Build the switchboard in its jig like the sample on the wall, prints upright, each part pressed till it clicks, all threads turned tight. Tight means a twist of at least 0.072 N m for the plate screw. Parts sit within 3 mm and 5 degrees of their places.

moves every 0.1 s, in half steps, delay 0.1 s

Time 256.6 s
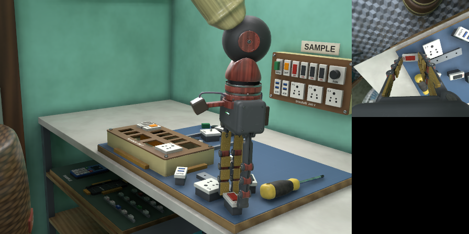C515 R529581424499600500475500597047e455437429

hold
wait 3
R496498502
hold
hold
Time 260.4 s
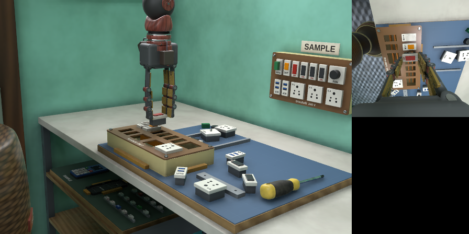C515 R490565515501600500580500560047e427425467

hold
R497506493
R499514490499500502500
R498518492
R500516496
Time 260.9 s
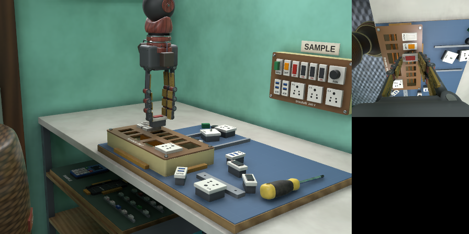C515 R490567514500600500580500560047e428425467

R498518496
R498518496
R498518499
R498518496
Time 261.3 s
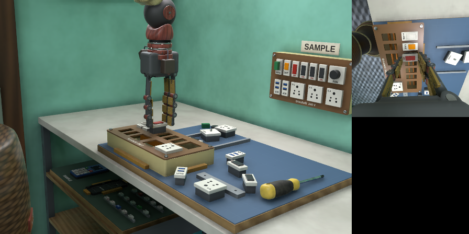C515 R490571514500600500580501560047e431428469

R498518496
R498524496
R499520497
R498522496
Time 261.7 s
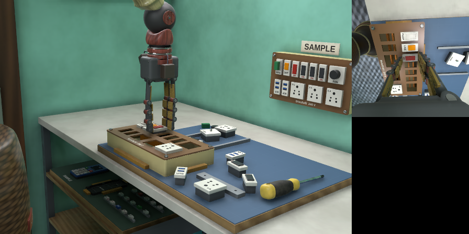C515 R490574514500600500580501560047e432429470

R498528496
R498532496
hold
R498524496
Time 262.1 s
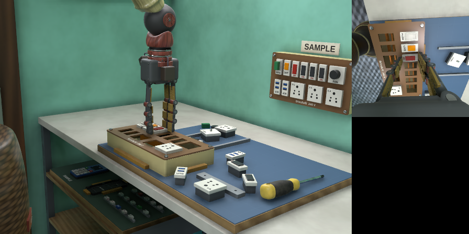C515 R490575514500600500580500560047e433430470

hold
hold
R498510496
R498498496500500500510
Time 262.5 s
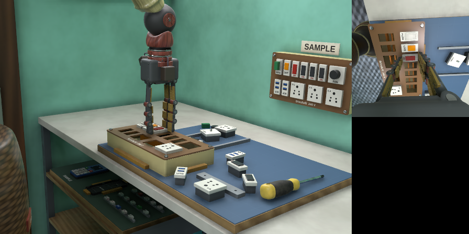C515 R490575514500600500580500560047e433430470

R498496496500500500505
R498494496
hold
R496492495
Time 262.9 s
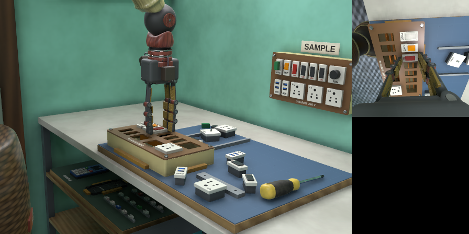C515 R490575514500600500580500560052e432429470

R496476495
R500460493500498500503
R515460476500490500500
R531476454500482500500
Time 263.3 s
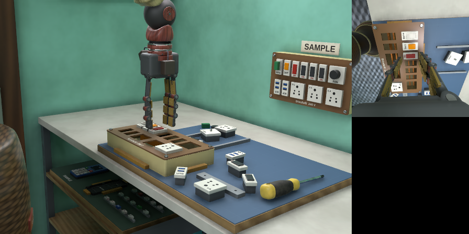C515 R490570513500600500580500560052e430427468

R555492424500470500500
R572498401500462500500
R581504386498456499500
R584504381499454497500
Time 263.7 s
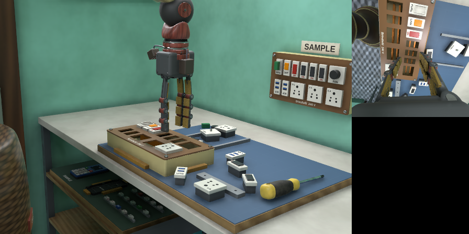C515 R502569497499600500565500576055e434427462

R586506379499452497500
R586508379499452497500
R584508381497452498500
R584508381497452498500
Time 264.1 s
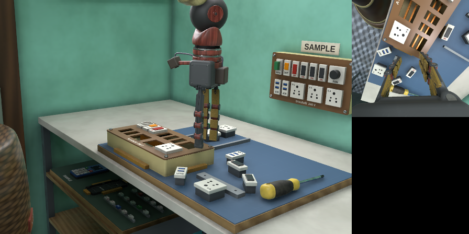C515 R522571471499600501532499595055e446431450

R581506386497456498500
R573504395499460497500
R553500423499470497500
R534500450499480497500
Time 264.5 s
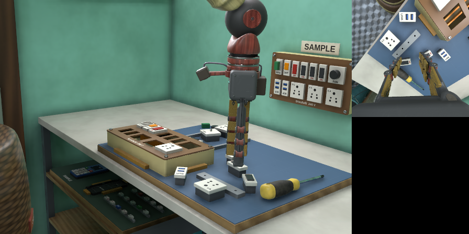C515 R535572452500600501507499600055e453435442

R514500478497490498500
hold
hold
hold
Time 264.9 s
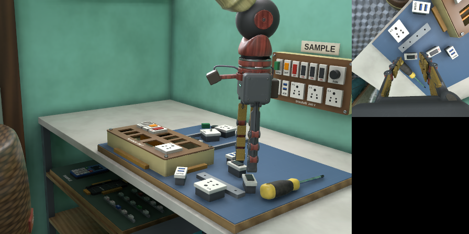C515 R538573447500600500500500600055e456437440

hold
hold
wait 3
R496518502
R498538503501500503500
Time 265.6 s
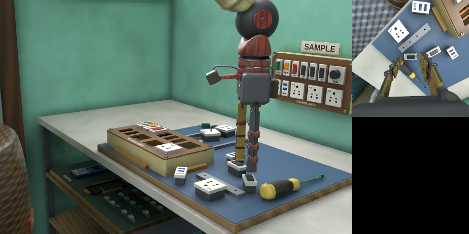C515 R538573447500600500501500600055e456437440

R496542502
R500526500
R498512499
R497504498
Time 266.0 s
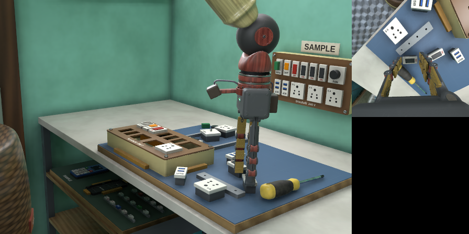C515 R538581448499600500501500600055e460441440

hold
hold
R500498500500500500483
hold
hold
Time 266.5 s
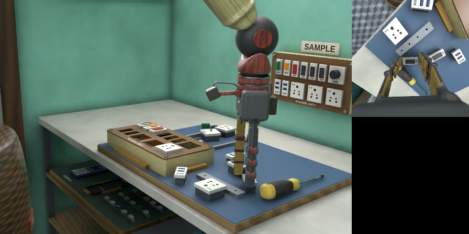C515 R538581448499600500501500600055e460441440

hold
hold
hold
R498496499
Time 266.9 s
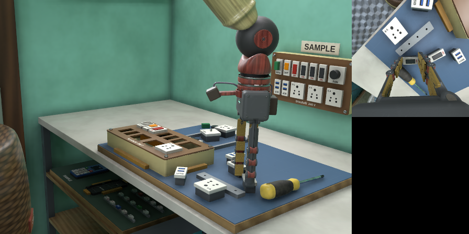C515 R538581448499600500501500600047e460441440

hold
hold
hold
hold
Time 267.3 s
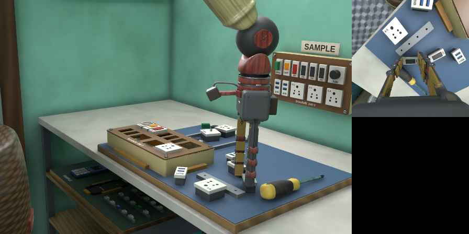C515 R538581448499600500501500600047e460441440

hold
R498474499
R498448499
R498420499
R492416502500498500500
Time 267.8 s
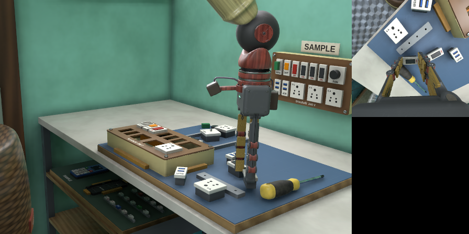C515 R539577448499600500501500600047e458439440

R487438513500486500500
R477470528500470500500
R461496551500446500500
R449498570500426500500
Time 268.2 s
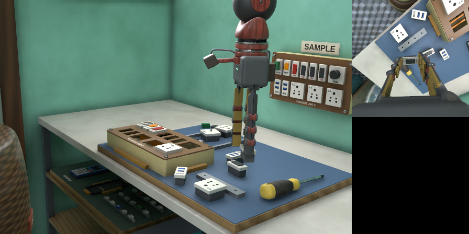C515 R535565452500600500487500599047e451432442

R434496586500412500500
R429494595500402500500
R425498597500398500500
R428498596502396501500
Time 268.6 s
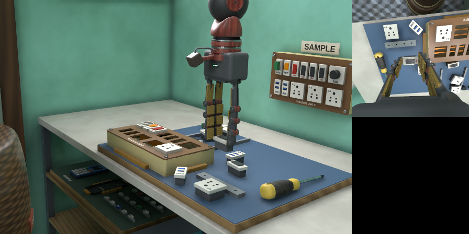C515 R523565469500600499430501572047e442428450

R428498596502396501500
R428498596502396501500
R426498595502396501500
R428496592502400501500
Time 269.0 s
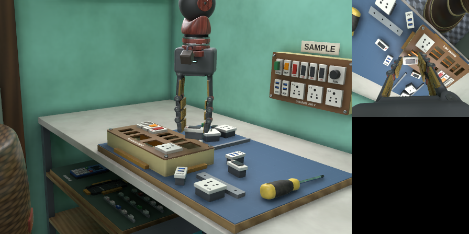C515 R510565487500600499401500516047e437426456

R436496583503410499500
R447496569503424499500
R463498548502446501500
R477496528502466501500
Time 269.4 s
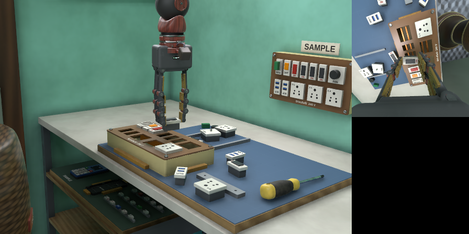C515 R497565504501600500411500454047e430425462

R490496512502484501500
hold
hold
hold
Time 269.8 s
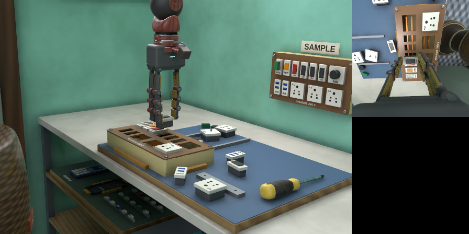C515 R494565508500600500420500440047e429425464

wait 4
R500504493
R501512491498500499500
R500518493
R499518497
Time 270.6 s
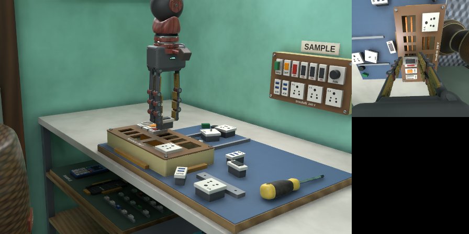C515 R495566508500600500420500441047e430425464

R497518498
R497516498
R498516496
R499518497
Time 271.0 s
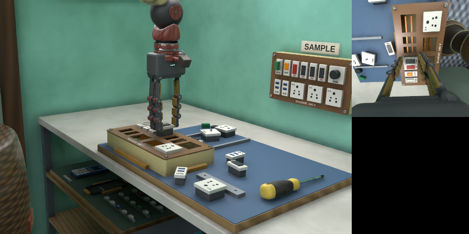C515 R495571508500600500419500441047e432427466

R499518497
R499520497
R499516497
R498520496500500500500
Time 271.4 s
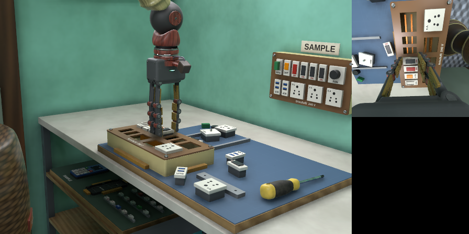C515 R495574508500600500420500441047e434429467

R498526496
R498528496
R498522496
hold
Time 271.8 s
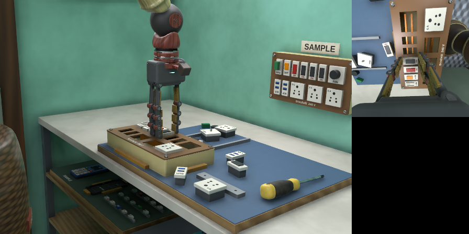C515 R495575508500600500420500441047e435430467

hold
R498508496
R498496496500500500510
R498494496500500500505
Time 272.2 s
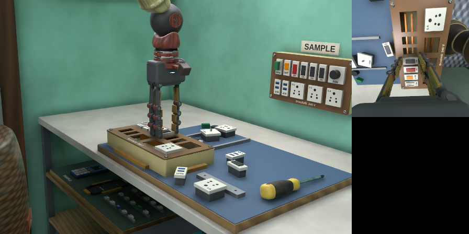C515 R495575508500600500420500441047e434430467

hold
hold
R496490495
R498478496
